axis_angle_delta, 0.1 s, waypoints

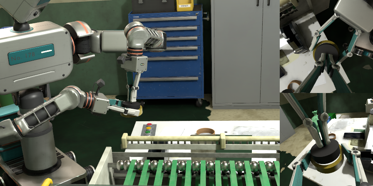R 529 237 194, 24 90 -38, 97 -26 0, 90. L 528 245 239, 0 -17 -98, -100 -8 1, 5. Camera 1857 -650 837, -77 54 -34, 60 80 -7

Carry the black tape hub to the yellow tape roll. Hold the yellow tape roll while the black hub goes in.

right position: 0.0 0.0 0.0; rotation: -0.21 -0.57 -0.79 0.3; gripper: 8.3
left position: 0.1 -0.4 -0.2; rotation: 1.00 0.06 -0.01 7.4; gripper: 0.0
